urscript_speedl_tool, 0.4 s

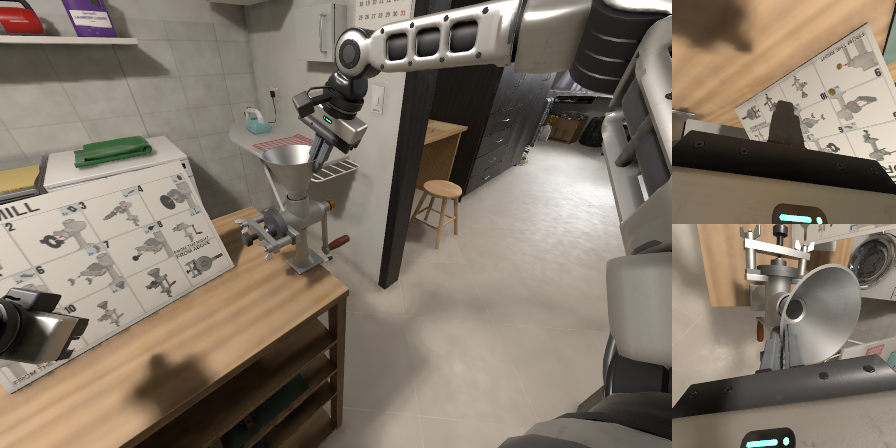R -43 192 500, -38 89 23, -77 -45 45, 5. L -390 342 230, -21 79 57, -96 -28 3, 0. Base. Head -30 34. Camera 1350, 0 56 83, 100 0 0

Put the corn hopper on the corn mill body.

speedl(in_tool([-0.001, -0.010, 0.022, 0.00, 0.00, 0.00]), a=5) # right
rq_move(253) # right
speedl(in_tool([0.000, 0.000, 0.000, 0.00, 0.00, 0.00]), a=5) # left
rq_move(255) # left
set_base([0.000, 0.000, 0.000])
set_head([0.00, 0.00])
